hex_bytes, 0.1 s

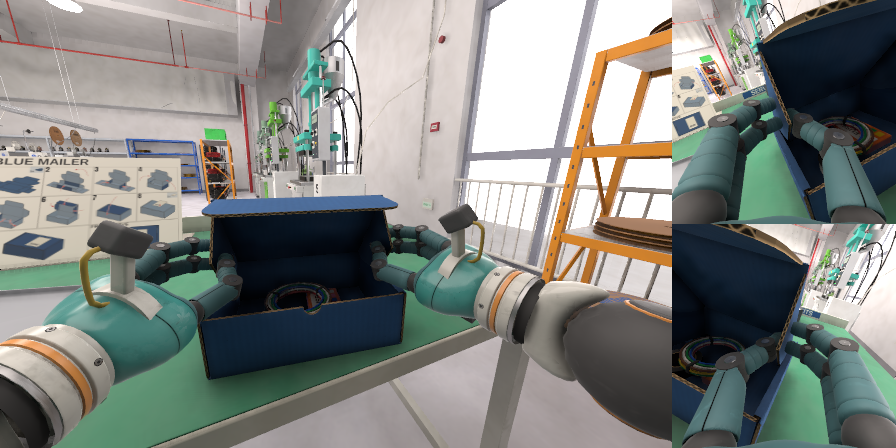R 68 111 312, -52 -2 86, 81 -32 48, 0, tips 0 -6 145, 12 14 148, -12 7 146. L -146 111 258, 10 -3 99, 94 32 -8, 2, tips 0 7 145, 12 -16 149, -12 -8 146. Base. Head -9 14. Camera 236, 0 24 97, 100 0 0

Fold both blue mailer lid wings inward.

800800800800800800FFA800800800800800800800800800800800800800800800F468008158028007EB8028007EE801800800800800800
